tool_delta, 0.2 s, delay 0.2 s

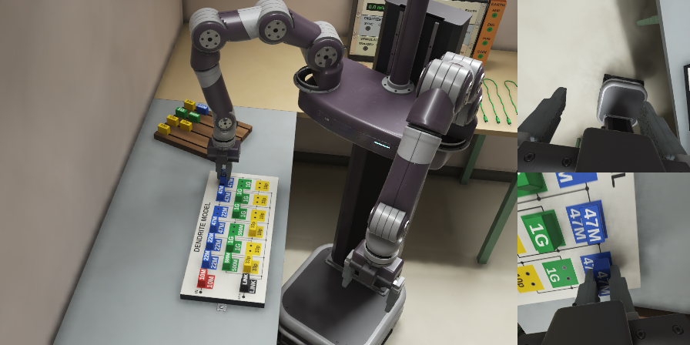R -56 1213 1318, 1 100 0, -100 1 10, 18. L 280 1021 749, 0 100 0, -80 0 60, 94. Base. Camera 1270, 3 67 74, 100 -4 0

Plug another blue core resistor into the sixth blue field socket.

R501500511500500500482 L500500500 B500500500
